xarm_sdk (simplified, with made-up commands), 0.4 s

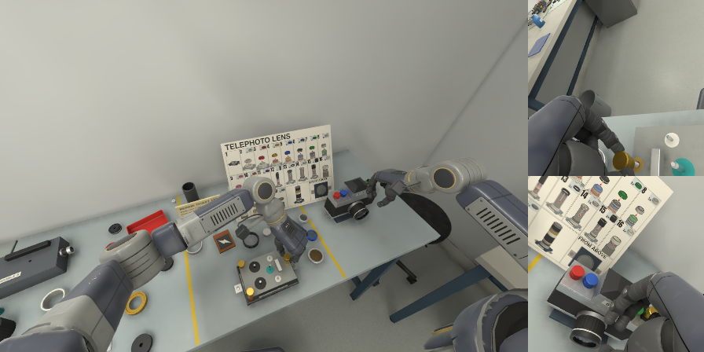R 484 -399 191, 0 0 -100, 99 17 0, 21, tips 14 29 124, 23 64 125, 7 65 125, -10 40 66, -21 39 60. L 377 -110 95, 0 0 -100, 68 74 0, 8, tips 16 -29 125, 15 -60 126, 6 -45 64, -10 -43 56, -22 -41 52. Base. Camera 115 -11 702, 70 -8 -71, -11 -99 0
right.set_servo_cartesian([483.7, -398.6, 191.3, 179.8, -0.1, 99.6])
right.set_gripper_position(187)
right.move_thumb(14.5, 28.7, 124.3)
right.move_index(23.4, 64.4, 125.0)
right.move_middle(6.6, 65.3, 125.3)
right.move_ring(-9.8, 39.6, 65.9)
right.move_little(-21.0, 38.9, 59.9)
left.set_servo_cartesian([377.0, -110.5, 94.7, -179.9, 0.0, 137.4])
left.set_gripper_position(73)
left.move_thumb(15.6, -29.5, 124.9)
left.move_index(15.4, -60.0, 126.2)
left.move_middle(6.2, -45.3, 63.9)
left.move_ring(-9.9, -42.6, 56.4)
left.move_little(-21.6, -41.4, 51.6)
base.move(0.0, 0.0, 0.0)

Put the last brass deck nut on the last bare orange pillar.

right.set_servo_cartesian([483.7, -398.5, 191.3, 179.8, -0.1, 99.6])
right.move_thumb(14.6, 28.8, 124.3)
right.move_index(23.4, 64.8, 125.6)
right.move_middle(6.6, 65.1, 125.3)
right.move_ring(-9.9, 40.0, 65.4)
right.move_little(-21.2, 39.7, 59.3)
left.set_servo_cartesian([375.5, -111.3, 91.5, -179.9, 0.0, 137.4])
left.set_gripper_position(0)
left.move_thumb(17.0, -40.6, 121.9)
left.move_index(17.1, -48.8, 123.1)
left.move_middle(6.1, -45.3, 63.8)
left.move_ring(-9.9, -43.0, 56.0)
left.move_little(-21.3, -41.5, 51.6)
base.move(0.0, 0.1, 0.0)
